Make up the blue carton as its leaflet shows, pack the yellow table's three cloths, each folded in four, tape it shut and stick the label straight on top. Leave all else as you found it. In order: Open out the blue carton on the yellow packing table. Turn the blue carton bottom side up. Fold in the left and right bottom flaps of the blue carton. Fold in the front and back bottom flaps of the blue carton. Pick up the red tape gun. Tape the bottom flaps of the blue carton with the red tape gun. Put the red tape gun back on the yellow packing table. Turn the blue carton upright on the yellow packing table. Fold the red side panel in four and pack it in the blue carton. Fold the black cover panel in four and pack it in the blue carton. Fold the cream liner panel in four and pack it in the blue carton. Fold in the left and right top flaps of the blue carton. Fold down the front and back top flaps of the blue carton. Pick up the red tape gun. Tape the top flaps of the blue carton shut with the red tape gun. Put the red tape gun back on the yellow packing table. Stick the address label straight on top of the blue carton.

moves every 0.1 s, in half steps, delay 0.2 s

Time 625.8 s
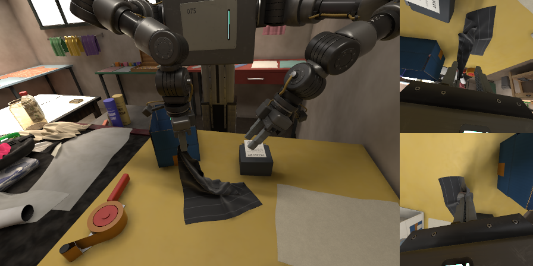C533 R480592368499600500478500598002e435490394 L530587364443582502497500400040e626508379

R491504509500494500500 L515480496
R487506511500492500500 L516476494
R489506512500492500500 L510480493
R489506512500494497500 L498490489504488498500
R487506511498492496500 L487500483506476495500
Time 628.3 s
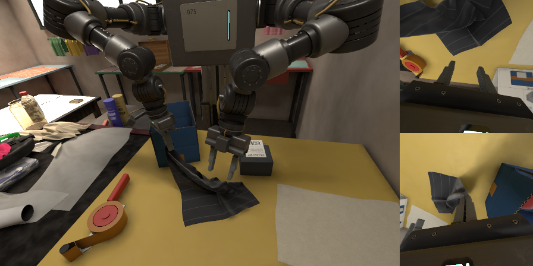C533 R466600380515598492447515583002e408494402 L504603346478595478587509451052e574514365

R489508509495490497500 L465544494507468493500
R489508509497490498500e471518513 L465544494507468493500
R487508508497490498500e470526515 L466546496506468492500
R489508509495490497500e468522517 L465544497505470493500
R489508509495490497500e475516514 L464544496505470493500
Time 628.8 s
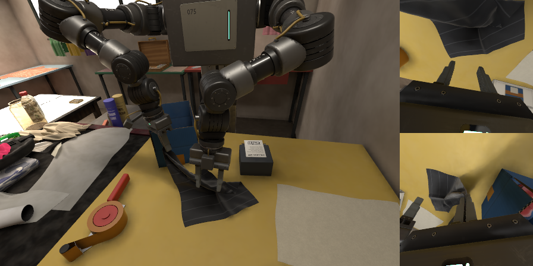C533 R463602382519598490440520577002e401499405 L495615345490597480597505478052e555523369

R489506509495490497500 L468542497505470493500
R494506505 L478528499503480495500
R496502502
R500500500500498500500
R503498500
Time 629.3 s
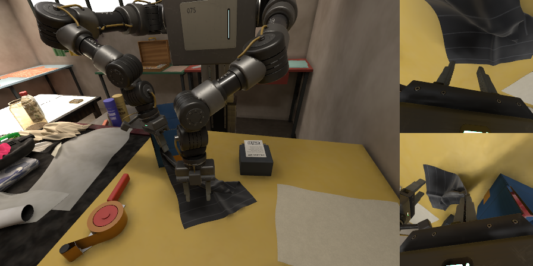C533 R460604384522597488435524572002e396501408 L488624344500599483600500500052e539529376

hold
hold
hold
hold
hold
